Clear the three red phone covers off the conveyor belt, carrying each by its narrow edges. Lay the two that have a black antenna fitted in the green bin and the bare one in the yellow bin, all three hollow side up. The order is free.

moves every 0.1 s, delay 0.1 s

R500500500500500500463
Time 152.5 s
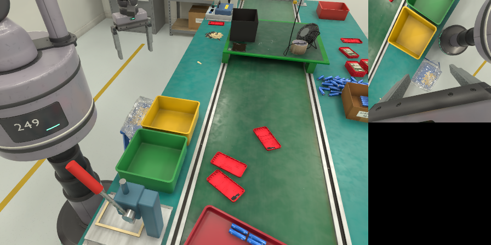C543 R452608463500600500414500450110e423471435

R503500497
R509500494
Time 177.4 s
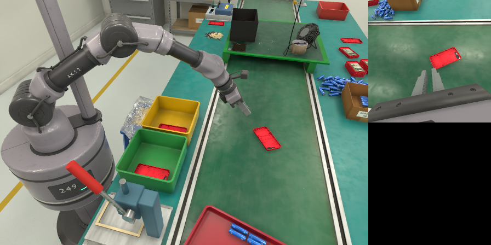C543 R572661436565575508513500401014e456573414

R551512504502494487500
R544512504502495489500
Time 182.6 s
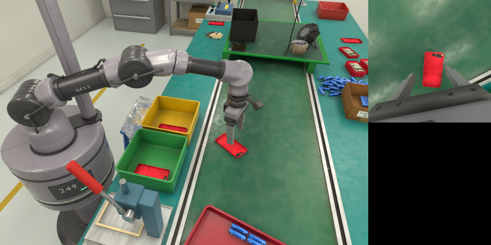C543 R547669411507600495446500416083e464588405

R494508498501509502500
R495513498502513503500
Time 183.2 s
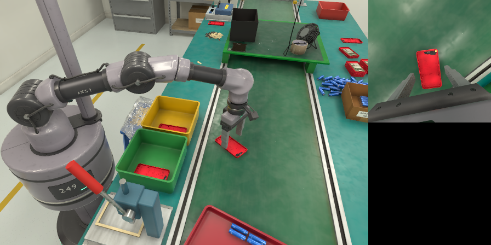C543 R545677410501600499427500432083e466596403

R500515500501503501500
R500510500
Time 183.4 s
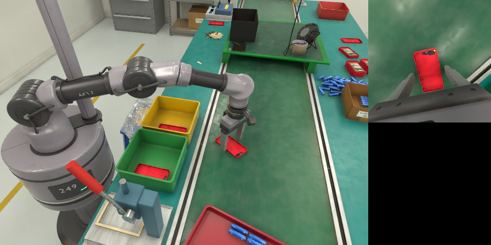C543 R545681410500600500424500435083e467599403

R501505500
hold
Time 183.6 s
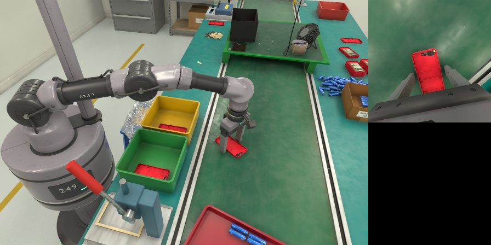C543 R545683410499600500424500435083e467600403

R500501500
hold
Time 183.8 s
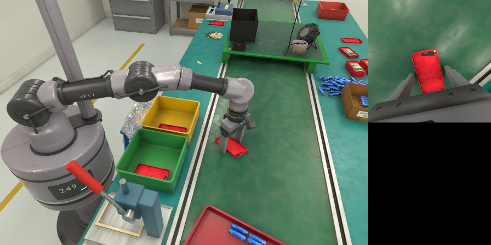C543 R545683410499600500424500435083e467600403

R500500500500500500460
R500500500500501500460
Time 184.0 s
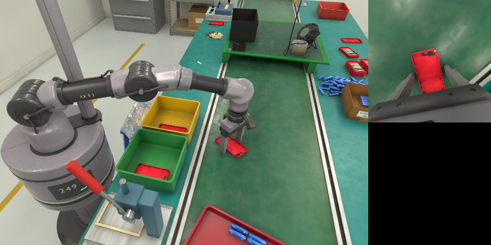C543 R545683410500600500424500435083e467600403

R500500500500500500460
hold
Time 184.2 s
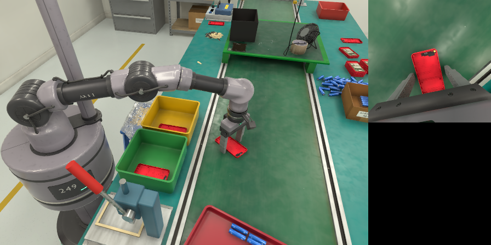C543 R545683410499600500423500436083e467600403

R500500500500500500460
R500500500500500500490
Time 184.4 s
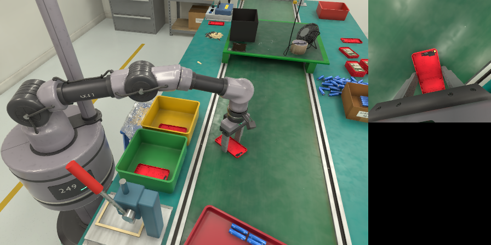C543 R545683410500600500424500435064e467600403

R500499500500500500490
R500492500500500500490
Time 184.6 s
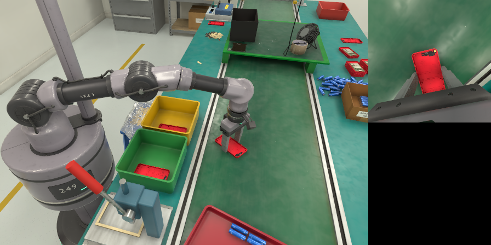C543 R545683410500600500424500435064e467600403

R498483500
R492471499500497500500
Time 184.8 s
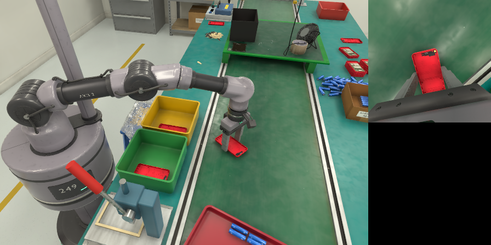C543 R545679410500600500424500435064e466597403

R485460497500493500500
R474458494500491501500
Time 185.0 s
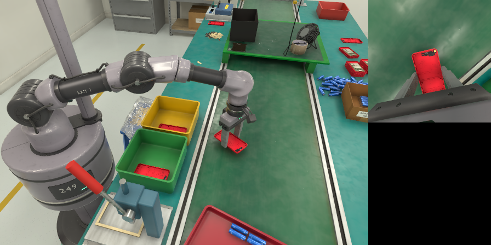C543 R540668409501600501428501430064e463586402

R464463492500489501500
R456471491499488501500
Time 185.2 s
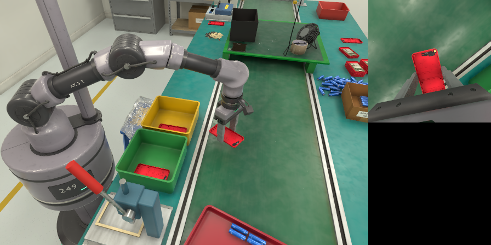C543 R534662408501600501433502426064e457571401

R451479490499488502500
R449486489500488502500
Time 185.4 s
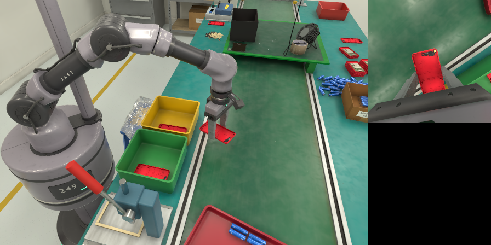C543 R524658406502600500440501420064e449559400

R447491488500488502500
R446494488499487502500
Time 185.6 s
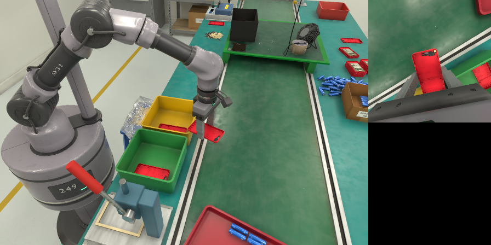C543 R512656403502600501448502414064e440550399

R447497489499487502500
R447500489499488502500
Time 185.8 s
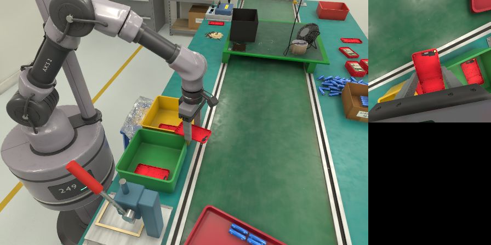C543 R497655401502600500459501409064e432544398

R447502488499489502500
R450503489500490502500
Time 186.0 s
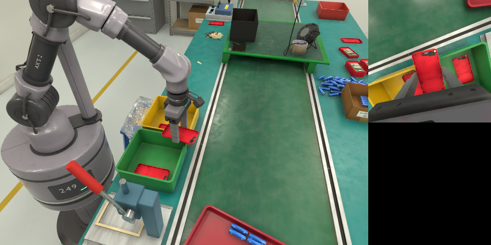C543 R486655398502600500467501406064e424539397

R456504491500492502500
R469503493499494502500
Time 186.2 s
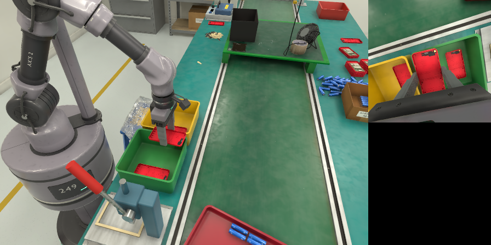C543 R479656397501600501471501404064e418536396

R481502496499496502500
R491501498
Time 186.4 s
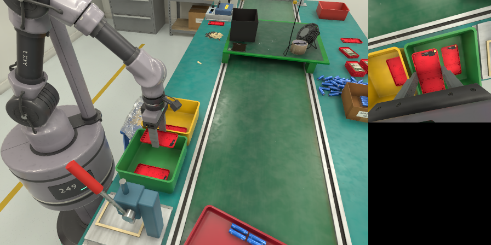C543 R474657396500600500474500403064e415534395

R497500499
hold
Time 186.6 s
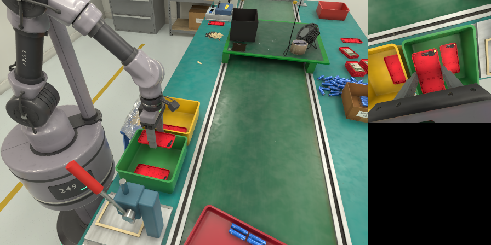C543 R473657395499600500475500403064e415534395

hold
R500506500
R500513500
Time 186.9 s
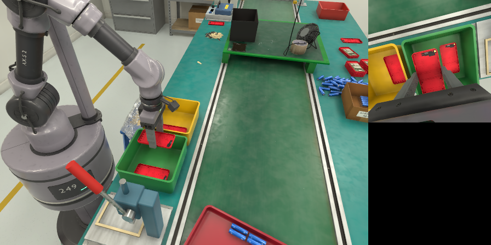C543 R473657395499600500475500403064e416535395

R501522500
R500530499
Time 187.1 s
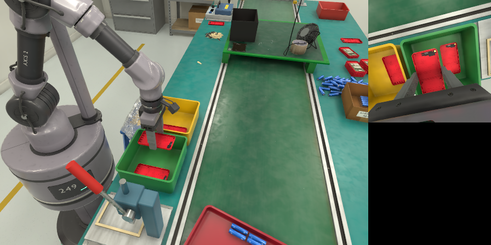C543 R474661396499600500475500403064e420536395

R500534499
R500533500
